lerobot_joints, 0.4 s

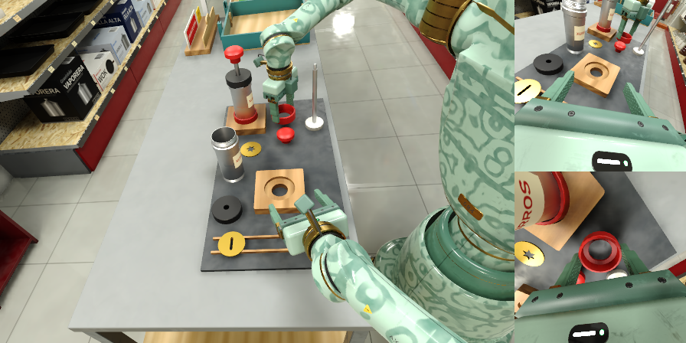R joints 113 94 -116 114 -124 90 -132, 378 -481 808, -1 0 -100, -80 -60 0, 70. L joints 74 22 -83 93 119 -32 136, 487 -120 856, -2 -93 -37, -100 2 0, 90. Torso joints 227. Base. Camera 622 243 1383, -12 -67 -73, -94 31 -12
{"right_j1.pos": 112.7, "right_j2.pos": 93.8, "right_j3.pos": -115.8, "right_j4.pos": 114.0, "right_j5.pos": -123.9, "right_j6.pos": 90.3, "right_j7.pos": -132.2, "right_grip.pos": 63, "left_j1.pos": 74.2, "left_j2.pos": 22.2, "left_j3.pos": -83.1, "left_j4.pos": 92.5, "left_j5.pos": 118.7, "left_j6.pos": -32.4, "left_j7.pos": 136.4, "left_grip.pos": 82, "t1.pos": 226.7, "forward.pos": 0.0, "left.pos": 0.0, "turn_left.pos": 0.0}

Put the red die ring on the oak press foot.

{"right_j1.pos": 115.2, "right_j2.pos": 88.2, "right_j3.pos": -108.2, "right_j4.pos": 118.8, "right_j5.pos": -124.2, "right_j6.pos": 102.0, "right_j7.pos": -119.4, "right_grip.pos": 54, "left_j1.pos": 74.2, "left_j2.pos": 22.2, "left_j3.pos": -83.1, "left_j4.pos": 92.5, "left_j5.pos": 118.8, "left_j6.pos": -32.4, "left_j7.pos": 136.4, "left_grip.pos": 82, "t1.pos": 226.7, "forward.pos": 0.0, "left.pos": 0.1, "turn_left.pos": 0.0}
